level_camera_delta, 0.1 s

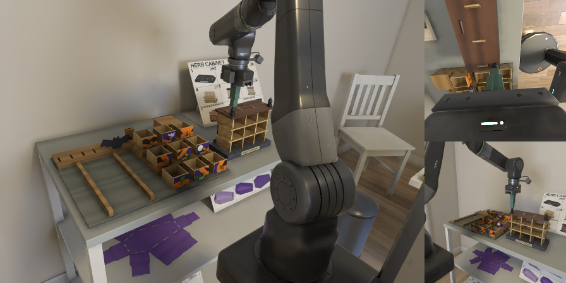R 97 330 954, 0 100 0, 62 0 -78, 0. Base. Camera 547, 3 45 89, 100 -7 0

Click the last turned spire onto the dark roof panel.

R500499501500500500500 B500500500
